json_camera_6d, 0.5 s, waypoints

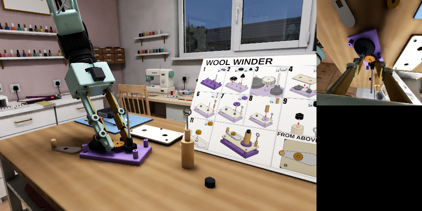R -121 94 594, 45 87 -21, 69 -19 70, 50. Base. Camera 270, -4 -97 -22
{"arm": {"position": [-0.121, 0.094, 0.594], "rotation": [-0.567, 0.463, 0.681, 0.688, -0.188, 0.701], "gripper": 0.050}, "base": [0.000, 0.000, 0.000]}

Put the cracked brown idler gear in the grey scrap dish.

{"arm": {"position": [-0.120, 0.094, 0.593], "rotation": [-0.568, 0.457, 0.684, 0.689, -0.190, 0.699], "gripper": 0.032}, "base": [0.000, 0.000, 0.000]}
